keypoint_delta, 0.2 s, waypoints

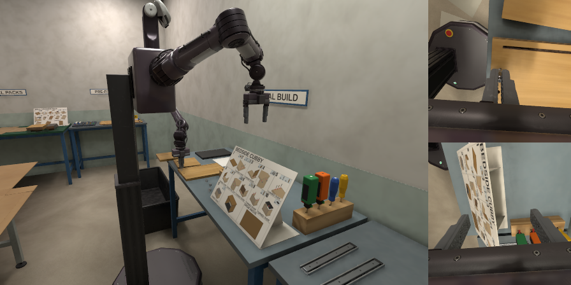R 188 144 989, 0 100 0, 91 0 42, 90. L -219 506 1372, 1 100 -1, 91 0 42, 4. Base. Camera 556, 0 24 97, 100 0 0

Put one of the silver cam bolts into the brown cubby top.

R500500499501501500500500501 L500502500497501499505501502 B500501500
